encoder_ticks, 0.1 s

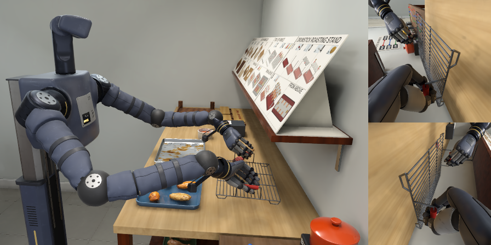R joints 53 31 -46 72 74 -41 -89, 743 -166 993, 79 -3 -62, 4 100 0, 0, tips 15 42 123, 21 51 125, 5 57 126, -12 55 122, -28 49 110. L joints 54 25 -42 66 76 -46 -98, 755 133 993, 79 -3 -62, 4 100 0, 0, tips 15 -42 123, 20 -51 125, 4 -57 126, -12 -54 122, -28 -50 110. Torso joints 751. Base. Camera 619 -1050 1471, -11 96 -28, 99 11 1
2652,2403,1523,2871,2890,1576,1041,0,15,42,123,21,51,125,5,57,126,-12,55,122,-28,49,110,2662,2329,1568,2797,2914,1529,938,0,15,-42,123,20,-51,125,4,-57,126,-12,-54,122,-28,-50,110,751,0,0,2048

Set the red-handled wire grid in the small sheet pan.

2656,2396,1507,2934,2819,1565,1139,0,17,56,117,20,42,121,4,51,123,-12,53,121,-28,49,110,2641,2392,1588,2870,2923,1509,964,0,17,-56,118,20,-42,122,4,-52,123,-12,-52,121,-28,-50,110,751,0,0,2048
